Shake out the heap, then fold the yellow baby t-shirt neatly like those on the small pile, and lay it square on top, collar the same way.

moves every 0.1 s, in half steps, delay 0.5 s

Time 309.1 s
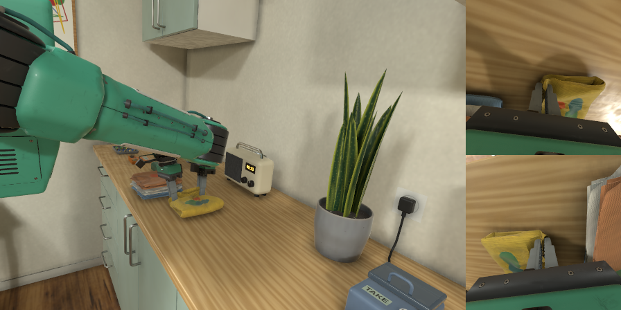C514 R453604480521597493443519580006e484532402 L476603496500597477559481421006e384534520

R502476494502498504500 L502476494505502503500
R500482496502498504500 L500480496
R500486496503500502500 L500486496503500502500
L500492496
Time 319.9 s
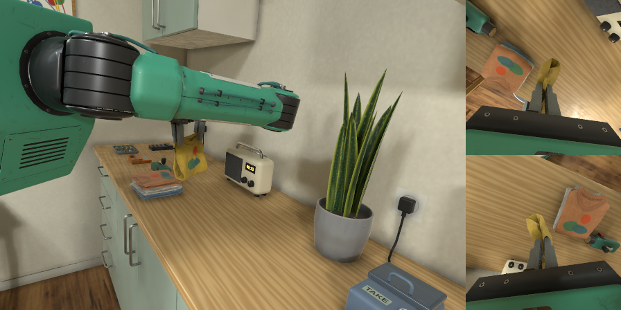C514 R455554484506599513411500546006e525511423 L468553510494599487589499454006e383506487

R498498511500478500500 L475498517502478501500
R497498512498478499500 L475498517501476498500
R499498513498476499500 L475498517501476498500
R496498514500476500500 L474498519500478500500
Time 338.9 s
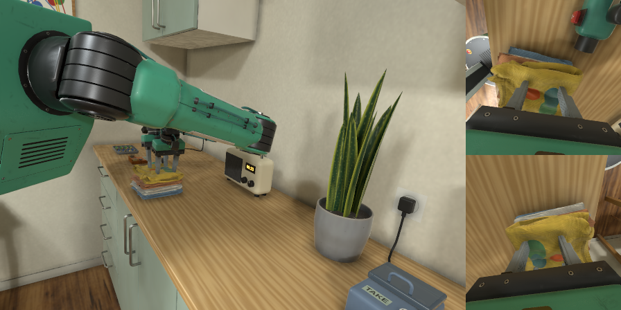C514 R440587503488598517418500443055e514530430 L429586519511598483583500556055e334531499

hold
hold
hold
hold
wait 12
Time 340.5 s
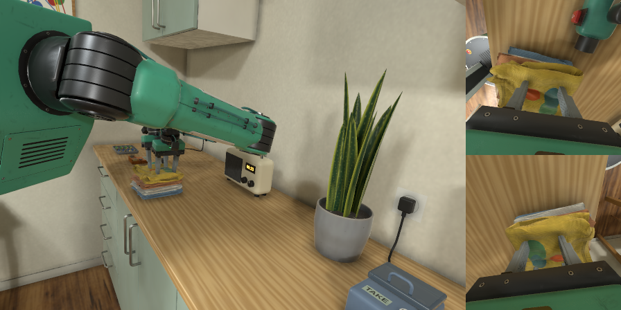C514 R440588503488598517418500443055e514530430 L429587519511598483583500556055e334531499

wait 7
R499500497 L498500499
R499502497 L497502501
R502506497 L497506501
R502506497 L496506502
R500506496 L496506502
R500506496 L494506501
R500508496 L494508501
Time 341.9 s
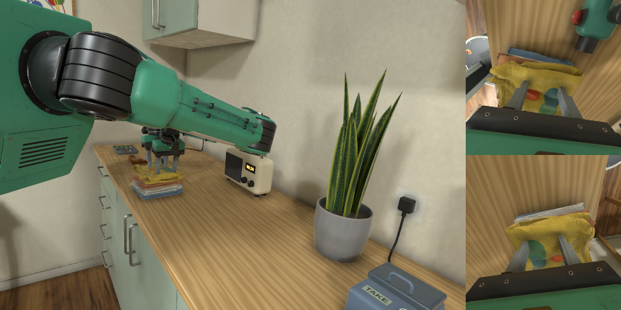C514 R440588503488598517418500443055e514530430 L429587519511598483583500556055e334531499

R500508496 L496508502
R500506496 L496506502
R500506496 L496506502
R500506496 L493504503
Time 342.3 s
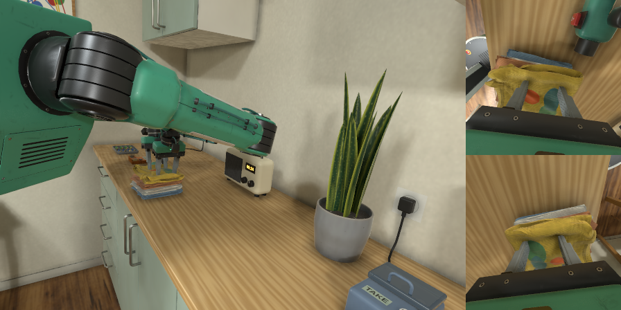C514 R440589502488598517418500443055e515531429 L428589520511598483583500556055e334532498

R500504496 L493502503
R500502496 L495502504
L495502504
R500502496
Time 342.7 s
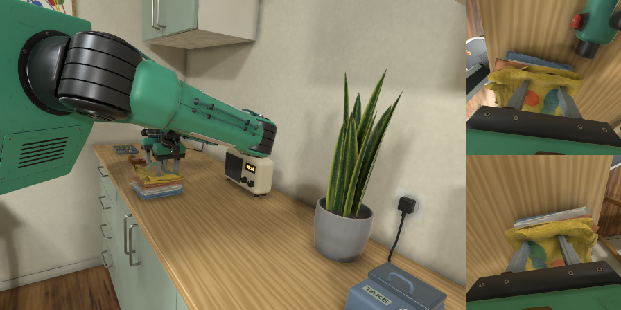C514 R441591502488598517418500443055e515531429 L428590520511598483583500556055e334533498

L495502504
R500502496
hold
hold
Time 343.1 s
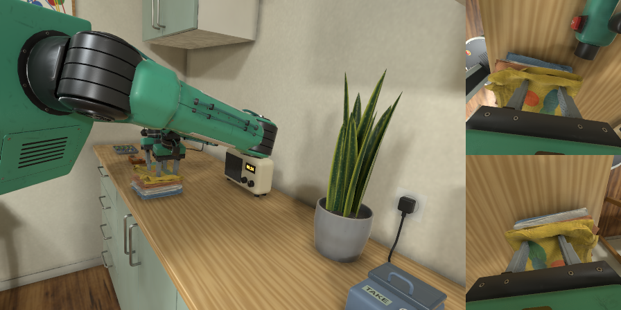C514 R441591502488598518418500443055e515532428 L428590521511598483583500556055e333533498

hold
hold
R502494497 L496496500
R502486497 L496488500
R499476497 L497478501501498498500
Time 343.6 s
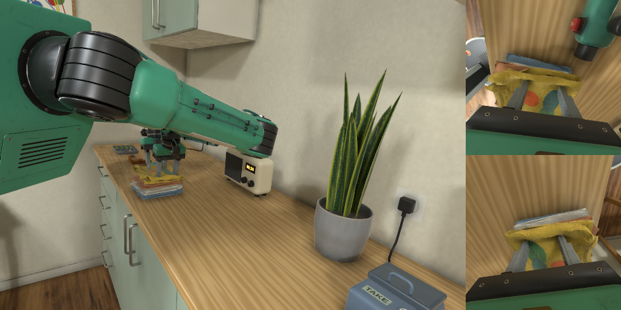C514 R441591501488598518418500443055e515532428 L427590521511598483583500556055e333533498

R499466497 L498468499
R499458497 L498458499
R499452497498500499540 L498452499500500500540
R500450496498500499540 L496452500500500500540
R500454493499500497540 L496456500502500501540
R501454491498500499524 L494454501502500501532
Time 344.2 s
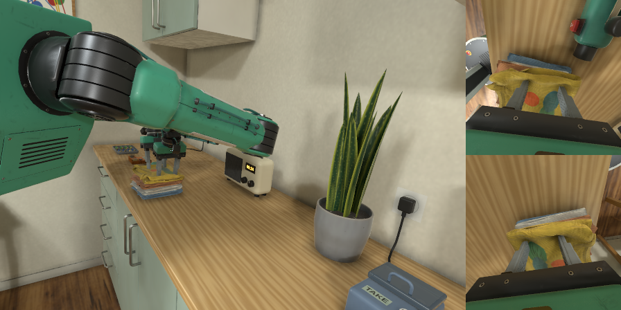C514 R441589501488598517418500443055e516530428 L427588522512598483582500557055e332532499

R502454489497500498500 L492452502503500502500
R503454488495500497500 L491454504503500502500
R501454484495500497500 L490454505505500503500
R502454482495500497500 L487456506505500503500e498470506
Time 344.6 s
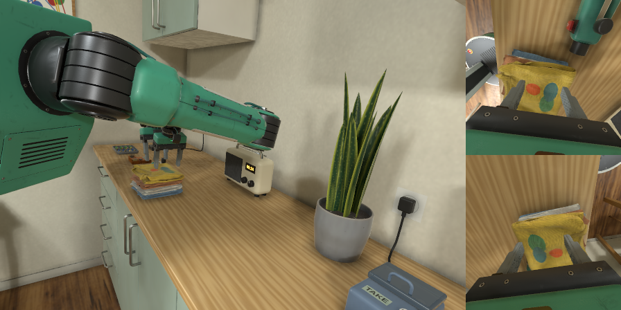C514 R441580501488598517418500443086e517526429 L427579522512598483582500557078e332528500

R504456479495500497500 L484456506505500503500
R505456477493500496500 L483454508507500504500
R505456477494500494500 L483456508507500504500
R504460479494500494500 L485460509507500504500
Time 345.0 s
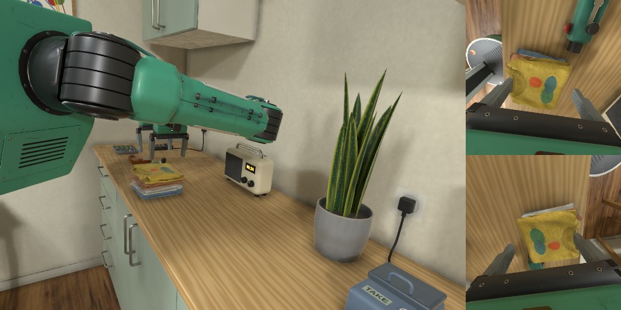C514 R442570499490598515417500444110e517521430 L425569523511598485582500557110e331524501

R504466479493500496500 L486466508507500504500
R504476483495500497500 L487472506506500506500
R501482487497500498500 L491482504
R500490493 L494490501
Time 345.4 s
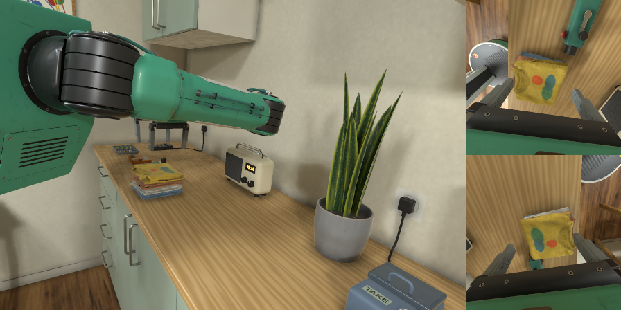C514 R443561495493599511417500444110e518516430 L422560525508599489582499557110e329518502

hold
R499498497
hold
hold
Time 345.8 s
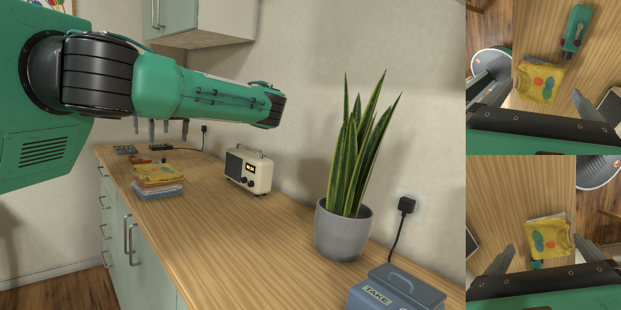C514 R444554492496600507417500444110e519511430 L419553527505600494582500557110e328513503

hold
hold
L500500496
hold
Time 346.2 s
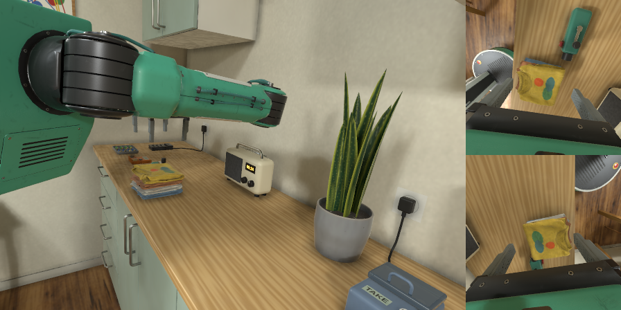C514 R444553491496600506417500444110e519511430 L419552527504600494582500557110e328512503

L499498497
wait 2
R491496492498500499500 L492496495
R483492487 L483492489502500501500
R473488478498500499500 L471486482503502502500
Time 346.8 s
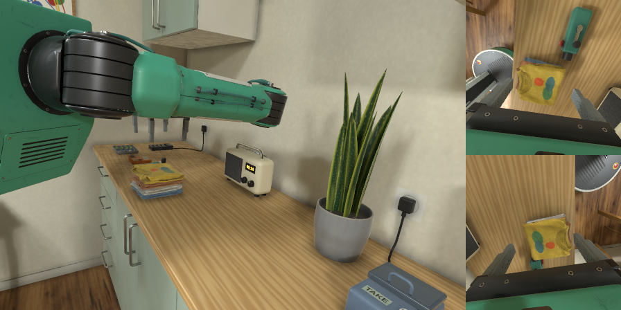C514 R444553491496600506417500444110e519511430 L419552527504600494582500557110e328513503

R467484474498500499500 L465482477
R459480467497500498500 L456480472504500500500
R453478463495500497500 L451478469503500502500
R451478462 L448478469503500502500e454488497
R453480463497500498500 L450478471503500502500
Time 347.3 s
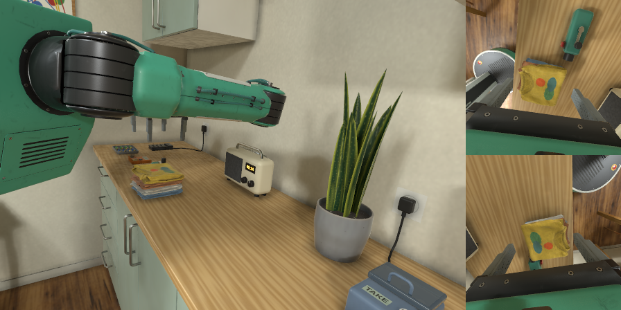C514 R442552489497600505417500444110e518510431 L417551526503600495582500557110e327512503

R458482466497500498500e476476523 L454480471503500502500
R464482470497500498500e482460517 L462482474e483498496
R473486476e487468513 L471484479501500503500e474494496
R483492482498500499500 L479490484
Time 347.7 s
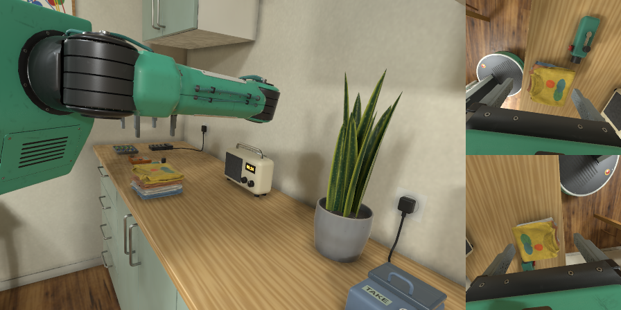C514 R434548482498600502417500444110e515508435 L408547520502600498583499556110e318511502

R490496489 L489496491
hold
hold
L501498498
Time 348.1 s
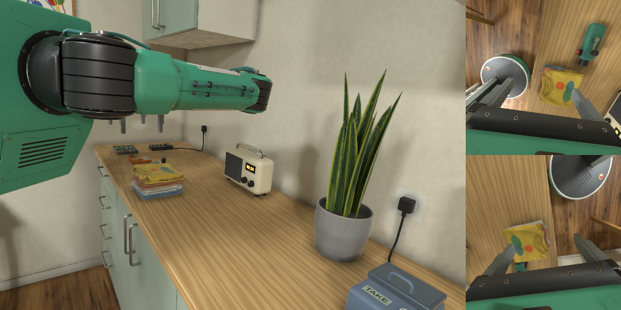C514 R425544476500600500417500444110e510503439 L399544515501600500583499556110e309510501

hold
hold
hold
hold
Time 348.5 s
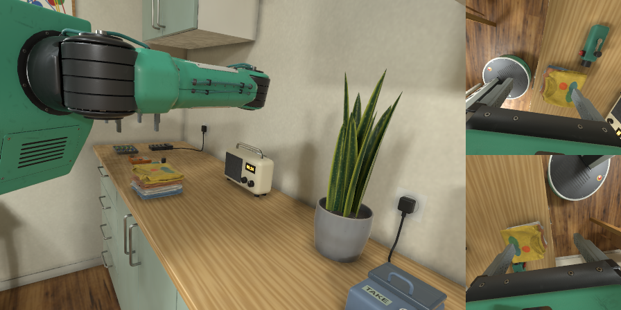C514 R423544475500600500417500444110e509501441 L396543514500600500583500556110e306508501

R502500497
hold
hold
R499498497
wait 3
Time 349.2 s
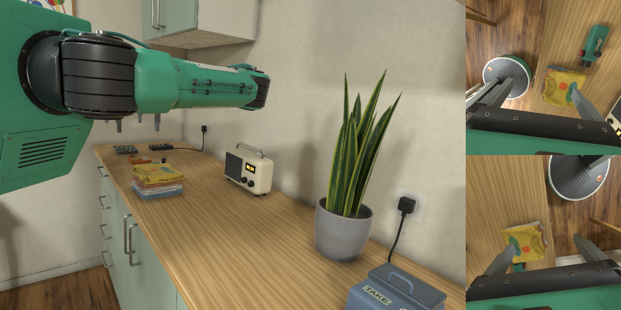C514 R424544475500600500417500444110e509501440 L397543514500600500583500556110e306508501

hold
hold
hold
hold
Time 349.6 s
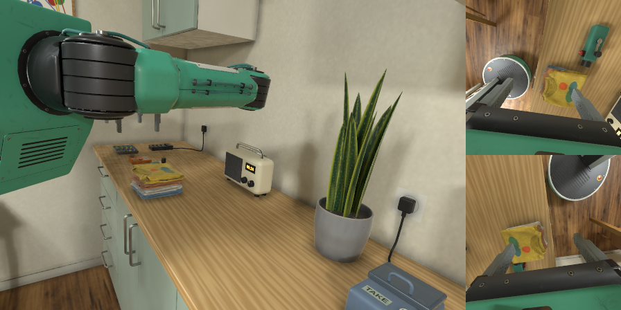C514 R424544474500600500417500444110e509501440 L397543514500600500583500556110e306508501

hold
hold
hold
hold
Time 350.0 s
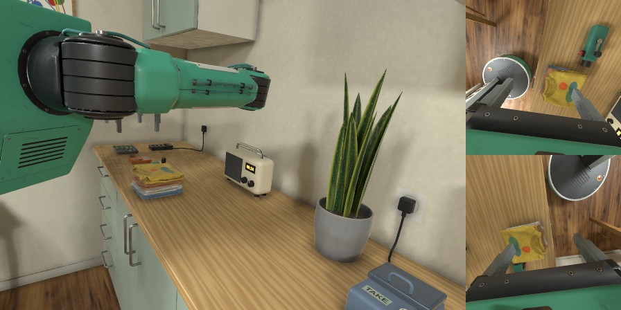C514 R424544474500600500417500444110e509501440 L397543514500600500583500556110e306508501

done
